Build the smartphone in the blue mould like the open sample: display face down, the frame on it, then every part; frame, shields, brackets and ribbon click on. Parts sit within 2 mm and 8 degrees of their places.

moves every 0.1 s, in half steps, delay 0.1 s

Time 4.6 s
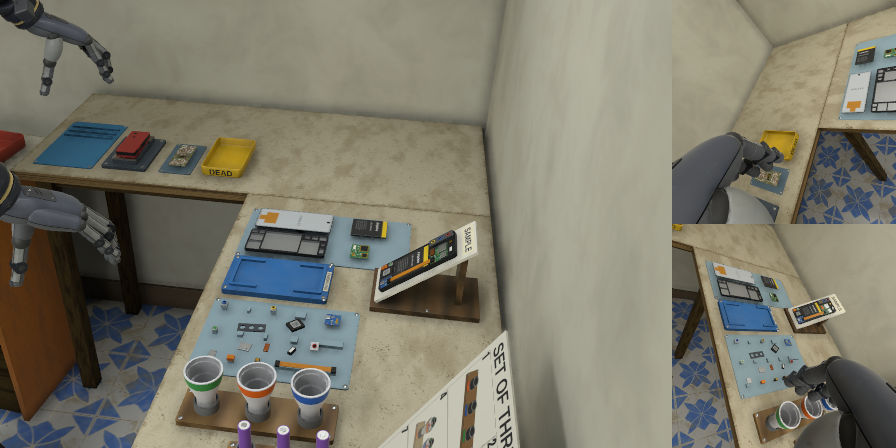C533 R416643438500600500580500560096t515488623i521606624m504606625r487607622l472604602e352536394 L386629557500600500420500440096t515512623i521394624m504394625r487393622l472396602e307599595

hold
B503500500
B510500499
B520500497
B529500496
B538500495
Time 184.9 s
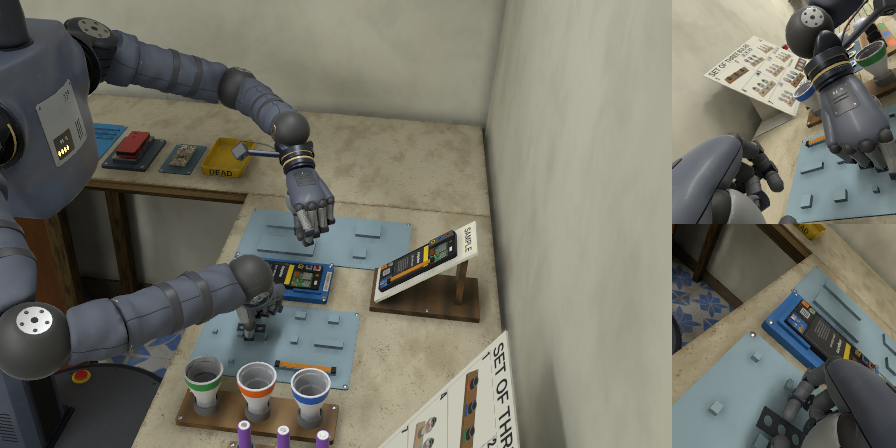C533 R471712485500600500503500600007t518531607i518561608m507545563r490542556l478542551e413653411 L492680514510596472469529590012t517472606i517434608m506457574r490460566l479461560e451652625

L451488591517482508500
L452496594518482509500
L450500593518484509500
L450502593517484511500
L452502594515486510500
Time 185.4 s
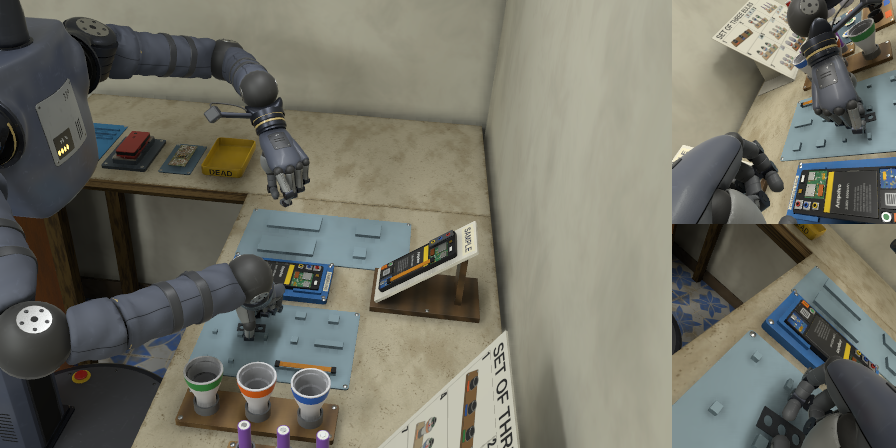C533 R471712485500600500503500600007t518531607i518561608m507545563r490542556l478542551e413653411 L478678539507599489453513587012t517472606i517434608m506457574r490460566l479461560e439644643

L452504594513488510500
L451508591511490509500
L457512583508492506500
L470516558505496504500
L483520532
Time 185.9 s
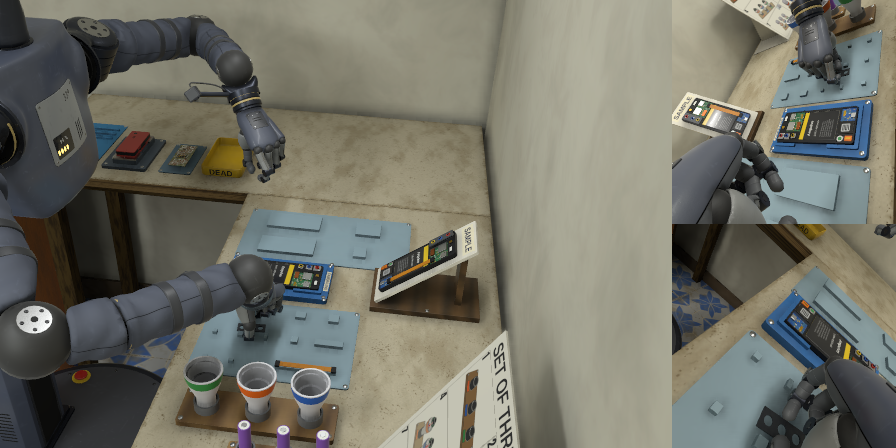C533 R471712485500600500503500600007t518531607i518561608m507545563r490542556l478542551e413653411 L466680564501600499443501582012t517472606i517434608m506457574r490460566l479461560e420637659

L495514513
hold
hold
hold
R500496500
R500490500
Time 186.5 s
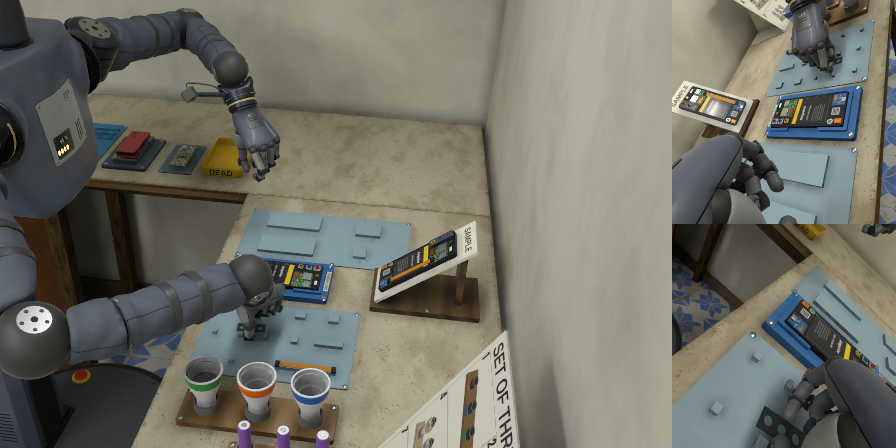C533 R471712485500600500503500600007t518531607i518561608m507545563r490542556l478542551e413653411 L464682567500600500443501582012t517472606i517434608m506457574r490460566l479461560e418636660

R502476501
R505460507500502500500
R517446526500504500500
R532442550500504500500e546478526
R546458574500504500500e563486547
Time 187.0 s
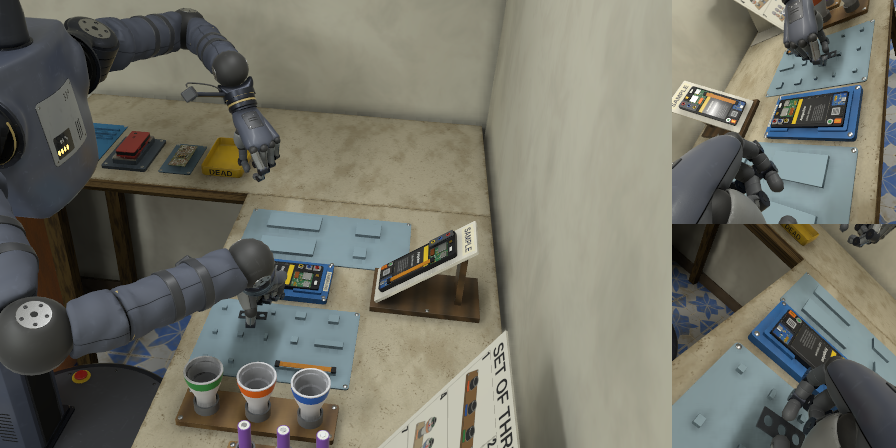C533 R474702488500600500505500600007t518531607i518561608m507545562r490542556l478542551e418649414 L464682566500600500443500582012t517472606i517434608m506457574r490460566l479461560e418637660

R556480590500506500500e571496566
R560494598500508500500
R559500597498506499500
R557510593498506499500
R551518584
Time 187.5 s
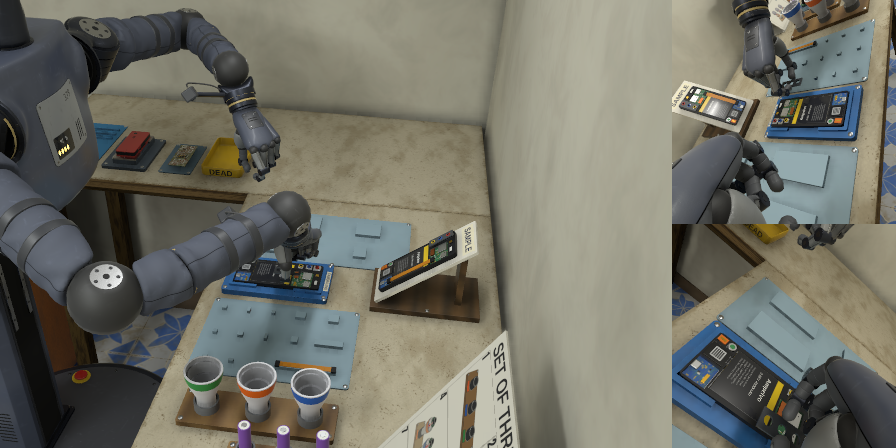C533 R489699513500600499510501599007t518531607i518561608m507545562r490542556l478542551e436649435 L464682566500600500443500582012t517472606i517434608m506457574r490460566l479461560e418636660

R535526556
R517530526
R505520507501502498500
R500506500
hold
